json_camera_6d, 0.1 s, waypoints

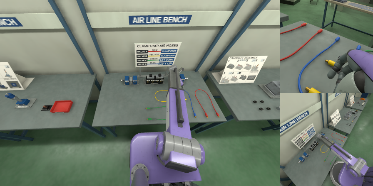R 443 -66 999, 44 44 79, 19 81 -56, 14, tips 17 25 104, 18 70 105, 6 37 87, -9 31 78, -18 32 70. Base. Camera 855, 0 -57 -82
{"arm": {"position": [0.443, -0.066, 0.999], "rotation": [0.880, -0.389, -0.271, 0.187, 0.810, -0.556], "gripper": 0.014, "thumb": [0.017, 0.025, 0.104], "index": [0.018, 0.070, 0.105], "middle": [0.006, 0.037, 0.087], "ring": [-0.009, 0.031, 0.078], "little": [-0.018, 0.032, 0.070]}, "base": [0.000, 0.000, 0.000]}

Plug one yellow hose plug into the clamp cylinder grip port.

{"arm": {"position": [0.460, -0.038, 1.025], "rotation": [0.877, -0.409, -0.251, 0.218, 0.805, -0.551], "gripper": 0.013, "thumb": [0.018, 0.025, 0.104], "index": [0.018, 0.071, 0.105], "middle": [0.007, 0.036, 0.086], "ring": [-0.009, 0.031, 0.078], "little": [-0.018, 0.032, 0.071]}, "base": [0.000, 0.000, 0.000]}
